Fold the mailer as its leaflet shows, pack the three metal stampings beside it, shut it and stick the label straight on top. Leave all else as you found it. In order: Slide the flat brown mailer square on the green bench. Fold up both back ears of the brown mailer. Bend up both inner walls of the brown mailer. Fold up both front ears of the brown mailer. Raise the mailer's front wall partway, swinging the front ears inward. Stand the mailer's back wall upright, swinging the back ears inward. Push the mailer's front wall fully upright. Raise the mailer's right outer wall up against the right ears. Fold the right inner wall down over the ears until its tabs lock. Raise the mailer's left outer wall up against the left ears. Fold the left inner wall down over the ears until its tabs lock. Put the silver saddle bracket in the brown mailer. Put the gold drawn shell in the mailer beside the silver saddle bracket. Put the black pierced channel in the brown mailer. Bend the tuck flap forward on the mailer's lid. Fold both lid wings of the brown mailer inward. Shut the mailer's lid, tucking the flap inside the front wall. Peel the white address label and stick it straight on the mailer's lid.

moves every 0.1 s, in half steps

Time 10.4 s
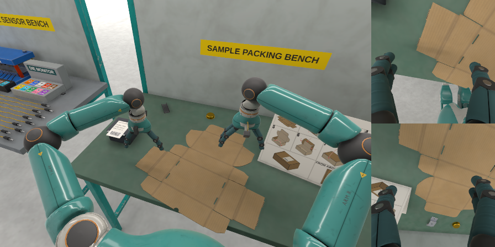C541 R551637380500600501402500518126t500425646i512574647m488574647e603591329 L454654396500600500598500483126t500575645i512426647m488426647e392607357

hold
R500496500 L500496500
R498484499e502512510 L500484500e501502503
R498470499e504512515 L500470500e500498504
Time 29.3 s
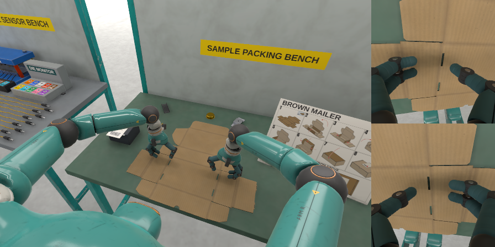C541 R539678380484599506592517466051t500465634i512533634m488533634e571598310 L472678404517598494593482467052t500535634i512467634m488465636e400610368

R547496536507500517500t500498501i500499497m500499497 L485496557495500484500t500501500i500501496m500503495
R540494531505500513500t500496500 L487494549495500487500t500504499i500503493m500503493
R538494528505500513500t500497495 L490494544497500487500t500504496
R535494528505500513500t500505497i500498499m500497499 L490494544496500489500t500496498i500502500m500501500
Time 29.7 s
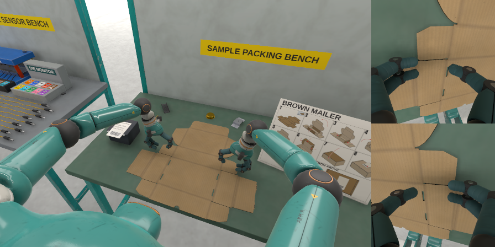C541 R548676387473596510590529467049t500466633i512531631m488531631e570601310 L469677415527596490590471467049t500534633i512469631m488468632e402610368

R531494527504500511500t500500498i500501499m500501499 L491494540496500489500t500488496i500508499m500508499
R521496517502500505500t500501501i500498499m500498499 L495496524t500499499i500500499m500499500
Rt500498498i500501499m500502499 Lt500504499i500498499m500498498
Ri500501500 L500500500t500506500i500495500m500496499
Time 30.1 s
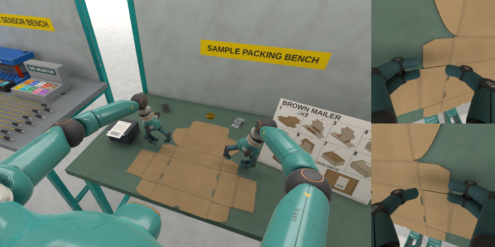C541 R553675391468594511588534468046t500467631i512531631m488531631e567603312 L468676421532594488588466468039t500528630i512472630m488471632e405610368

hold
Lm500499500
hold
R500500500
R500498500
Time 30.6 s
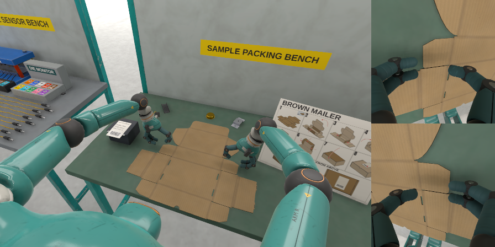C541 R553675391468594511588534468048t500467629i512532631m488532630e567603312 L468676421532594489588466468047t500533630i512468631m488468631e405610368

hold
hold
hold
R500518500 L505518498
R498536499 L511536496
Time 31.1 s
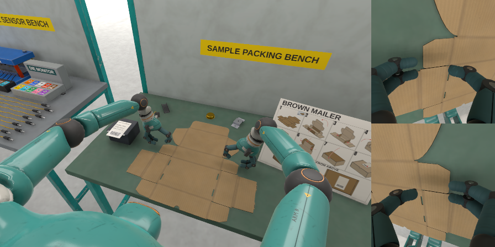C541 R553676391468594512588534468048t500467629i512532631m488532630e567603312 L469677420532594489588466468047t500533630i512468631m488468631e406610368

R496546498 L513546495
R498540499502502501500 L514538498
R500528500 L511528496500502500500
R500518500 L508518497
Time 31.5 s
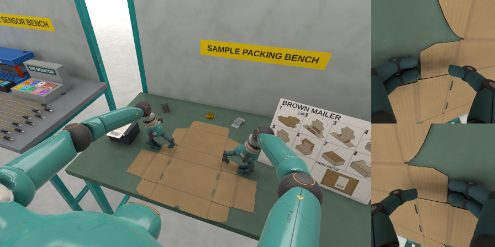C541 R553684391468594512588534467048t500467629i512532631m488532630e564608313 L471685420532594488588466467047t500533630i512468630m488468630e411614367

R495508502 L508510497
R489506504 L512510495
R481506506m500500501 L520508492
R479506507i500502501 L522506491
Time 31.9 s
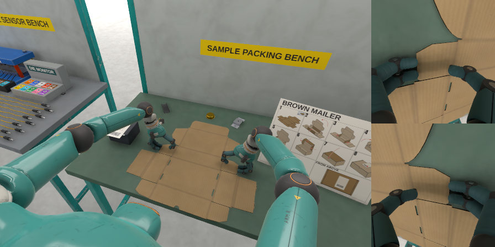C541 R551684391469594512588534467048t500467629i512532630m488532630e563608313 L473685419531594489589467467047t500533630i512468630m488468629e413614367

R481506506m500500501 L520506492m500499502
R482506505i500499501 L517508493i500501502
Rm500497501 Li500503502m500503502
Ri500497501m500496501
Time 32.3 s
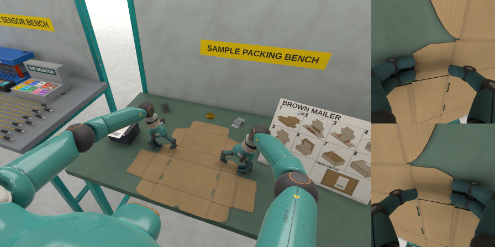C541 R550684392470594512588533466051t500467629i512535630m488535630e563608314 L474685419530595489589468467051t500533630i512465630m488465630e413614367

R487504505i500496501m500495501 L514506494i500504502m500504502
R484488505i500495501 L514492494i500505502m500505502
R481470506m500494501 L520474492i500506501
R476454508i500493500m500492500 L525456490498500495500i500507500m500507500
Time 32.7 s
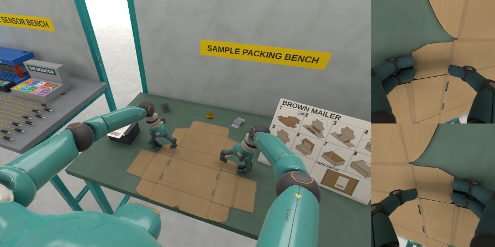C541 R550683392469594512588533466053t500467629i512537632m488537632e564607313 L474684419530595489589468467052t500533630i512463632m488463632e412613367

R468448511i500491499m500490499 L531446486i500510498m500510498
R456456512i500489498m500489498 L540454482i500511498m500511498
R450468515i500488498m500488498 L547468481i500512497m500512497
R443480516i500488498m500487498 L555478478i500512497m500512498
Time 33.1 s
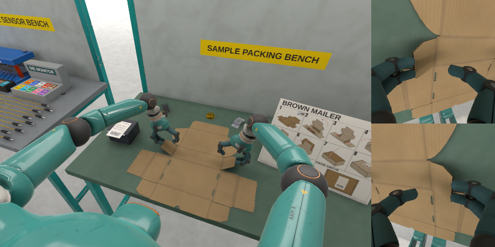C541 R546671394470595513588533466050t500467629i512534630m488534630e565601314 L478672417531595490589468468050t500533630i512465631m488465631e412608368

R439490519499498506500t500500501 L559490476496502494500i500511498m500511499
R442502518501498512500 L558500477495502488500
R450506515504500515500i500501503m500501503 L550506480492500485500i500500503m500500503
R458512513508500524500i500506504m500505504 L542512483490500475500i500495504m500495505
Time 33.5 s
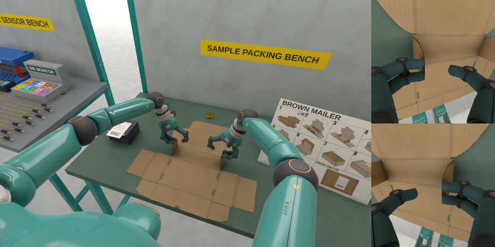C541 R535668398464592514586538467038t500467630i512522628m488522628e561601317 L490669413536592486587461468037t500533630i512478627m488478627e417608368

R465516512513500533500i500508504m500508504 L535516488489500468500i500492503m500492504
R478522509512500530500t500500499i500507501m500506502 L522522491490500471500i500493501m500493502
R485538504507500521500m500506501 L512538493493500479500m500493501
R490550502503500513500m500505501 L506550496495500487500i500496500m500494501
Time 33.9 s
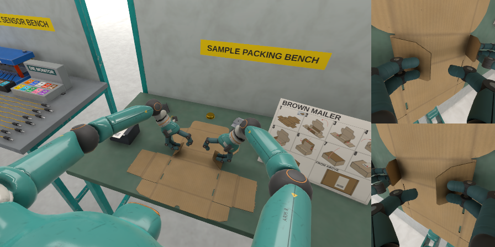C541 R529673400447582520577557471046t500467629i512530631m488529631e560609315 L495674411553582480577443471045t500533630i512470630m488470631e417615366

R495548502m500505500 L507548499498500495500
R495536502501500498500 L505536498501500503500m500496501
R495522502498500495500i500501500 L504524497503500508500
R498512499495500491500 L501514498505500509500
